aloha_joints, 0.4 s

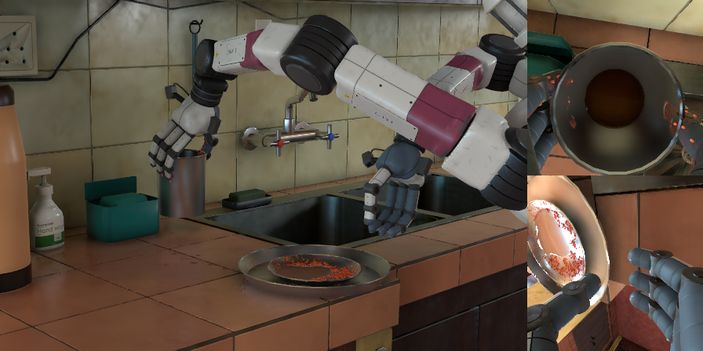R joints 137 0 82 108 100 44 19, 426 223 233, 0 54 -84, 0 -84 -54, 26, tips 0 -23 145, 23 21 147, 0 21 147, -23 21 146. L joints 150 29 40 61 -58 -57 112, 835 341 299, 45 3 -89, 7 -100 0, 89, tips 0 56 145, 23 -50 147, 0 -51 147, -23 -47 147. Torso joints 85. Camera -530 1410 590, 71 -68 -18, -69 -73 1
[2.620, 0.510, 0.697, 1.063, -1.013, -1.000, 1.959, 0.71, 0.000, 0.056, 0.145, 0.023, -0.050, 0.147, 0.000, -0.051, 0.147, -0.023, -0.047, 0.147, 2.399, -0.003, 1.427, 1.882, 1.739, 0.776, 0.339, 0.21, 0.000, -0.023, 0.145, 0.023, 0.021, 0.147, 0.000, 0.021, 0.147, -0.023, 0.021, 0.146, 0.085]

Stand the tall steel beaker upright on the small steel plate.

[2.748, 0.615, 0.667, 1.257, -1.033, -0.989, 1.921, 0.59, 0.000, 0.041, 0.146, 0.023, -0.040, 0.147, 0.000, -0.042, 0.147, -0.023, -0.040, 0.147, 2.398, -0.004, 1.426, 1.882, 1.738, 0.775, 0.340, 0.21, 0.000, -0.023, 0.145, 0.023, 0.021, 0.147, 0.000, 0.021, 0.147, -0.023, 0.021, 0.146, 0.085]
